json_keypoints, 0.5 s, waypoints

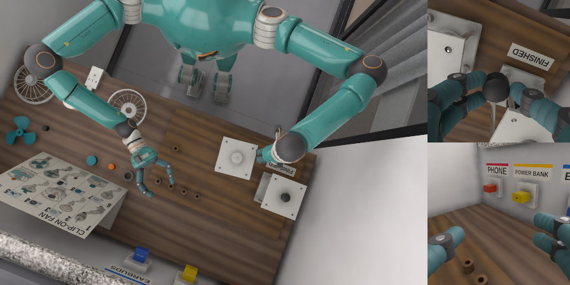R 661 -24 174, 74 66 -7, 67 -75 1, 69, tips 0 -44 145, 12 43 147, -12 43 146. L 491 322 218, 9 3 -100, -16 99 2, 22, tips 0 19 146, 12 -20 147, -12 -20 146. Base. Camera 542 138 1086, -7 -1 -100, -20 98 0
{"right": {"points": [571.4, -103.2, 183.4, 631.0, 9.6, 174.2, 690.4, -56.8, 174.8], "thumb": [0.0, -43.5, 145.2], "index": [11.5, 42.5, 146.6], "middle": [-11.5, 42.7, 146.5]}, "left": {"points": [480.7, 318.4, 337.9, 487.9, 342.5, 218.8, 494.5, 301.5, 218.1], "thumb": [0.0, 18.8, 145.6], "index": [11.5, -19.7, 146.7], "middle": [-11.5, -20.0, 146.1]}, "base": [0.0, 0.0, 0.000]}

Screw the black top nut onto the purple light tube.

{"right": {"points": [571.7, -103.4, 183.6, 631.1, 9.7, 174.5, 690.8, -57.1, 175.1], "thumb": [0.0, -42.9, 145.2], "index": [11.5, 43.3, 146.3], "middle": [-11.5, 43.4, 146.5]}, "left": {"points": [500.2, 220.9, 357.1, 503.6, 239.6, 237.9, 514.3, 214.8, 237.4], "thumb": [0.0, 15.3, 145.0], "index": [11.5, -16.0, 145.9], "middle": [-11.5, -18.2, 145.5]}}
